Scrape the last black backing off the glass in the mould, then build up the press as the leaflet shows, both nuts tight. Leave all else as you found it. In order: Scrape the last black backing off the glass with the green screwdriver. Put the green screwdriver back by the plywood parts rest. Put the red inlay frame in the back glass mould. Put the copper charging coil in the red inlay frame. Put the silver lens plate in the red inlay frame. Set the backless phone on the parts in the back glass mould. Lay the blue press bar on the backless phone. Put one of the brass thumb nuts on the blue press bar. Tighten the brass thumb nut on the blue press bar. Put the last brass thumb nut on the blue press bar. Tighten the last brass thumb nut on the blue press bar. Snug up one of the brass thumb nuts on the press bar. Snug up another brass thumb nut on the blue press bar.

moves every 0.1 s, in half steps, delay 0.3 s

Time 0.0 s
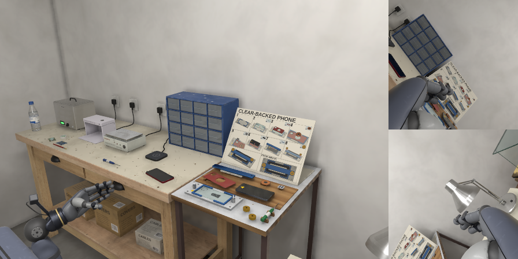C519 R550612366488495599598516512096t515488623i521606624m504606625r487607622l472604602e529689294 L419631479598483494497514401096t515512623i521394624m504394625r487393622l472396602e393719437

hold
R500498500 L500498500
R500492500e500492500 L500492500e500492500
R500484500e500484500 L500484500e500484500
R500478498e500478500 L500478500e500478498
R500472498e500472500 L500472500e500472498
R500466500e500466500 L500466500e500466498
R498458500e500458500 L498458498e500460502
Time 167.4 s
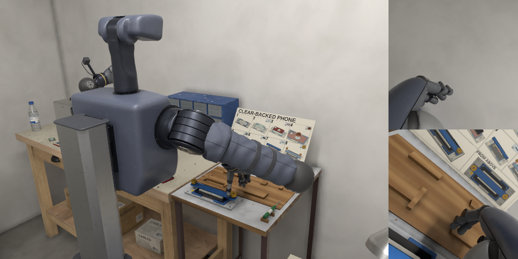C519 R536663541500600500562500579086t521493623i524593626m507593625r490540566l479539559e568607456 L424544616597483515518514403096t515512623i521394624m504394625r487393622l472396602e407632570

R522500487t493504501
R517500481
R509502478t490498500
R501504474t488494499
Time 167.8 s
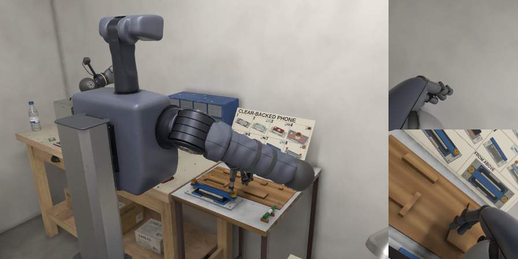C519 R540663542500600500562500578075t526503624i524593626m507593625r490540566l479539559e569606454 L424544616597483515518514403096t515512623i521394624m504394625r487393622l472396602e407632570

R491504476t489491498
R481502481t492488498
R474500491t498487498
R472500501t502489499
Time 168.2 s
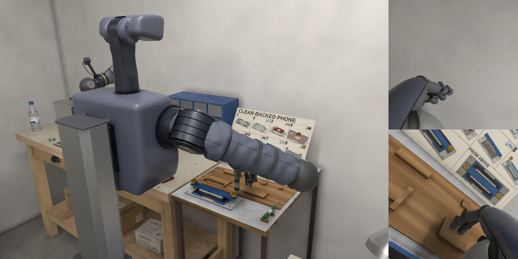C519 R542663539500600500562500578069t514510625i524593626m507593625r490540566l479539559e570605450 L425544616597483515518513402096t515512623i521394624m504394625r487393622l472396602e408632570

R478500505t506491500
R486498505t510495501
Rt512499501
Rt513502501
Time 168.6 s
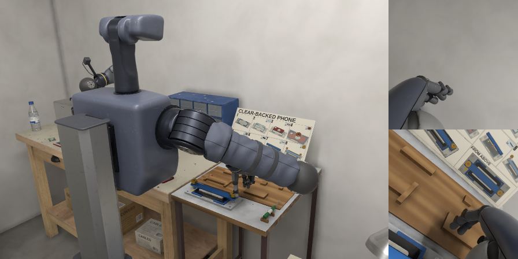C519 R538663537501600500562500579081t504497622i524593626m507593625r490540566l479539559e569607451 L425544616597483515518514402096t515512623i521394624m504394625r487393622l472396602e408632570

Rt513504501
Rt512506501
Rt511507501
Rt510508501
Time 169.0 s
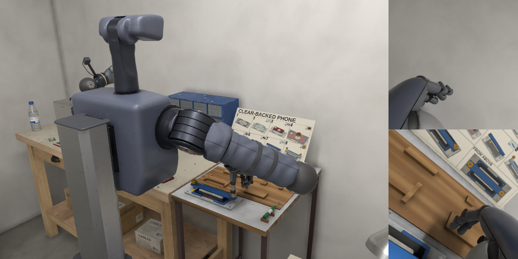C519 R537663536500600499562500579085t510493623i524593626m507593625r490540566l479539559e569607451 L425544616597483515518514403096t515512623i521394624m504394625r487393622l472396602e407632570

Rt509509501
Rt508510501
R497498516t507511501
R493498524t506512501
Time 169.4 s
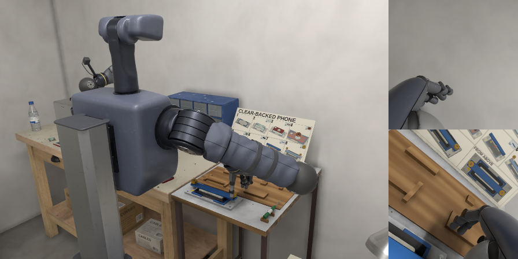C519 R537663536500600499561500579084t515494623i524593626m507593625r490540566l479539559e569607451 L424544616597483515518514403096t515512623i521394624m504394625r487393622l472396602e407632570

R495498530t505513501
R503498530t501513501e499498524
R511500522t497510501
R516500511t495504501
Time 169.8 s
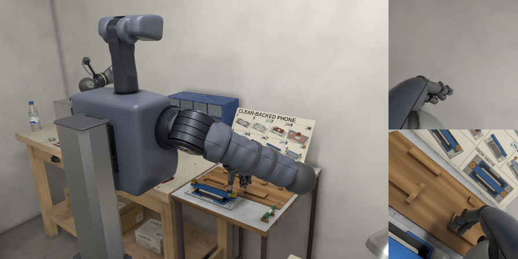C519 R535663538500600500561500579082t522496624i524593626m507593625r490540566l479539559e568608454 L424544616597483515518514403096t515512623i521394624m504394625r487393622l472396602e407632570

R512500504t494496500
Rt495493500
Rt496493499
Rt495492499
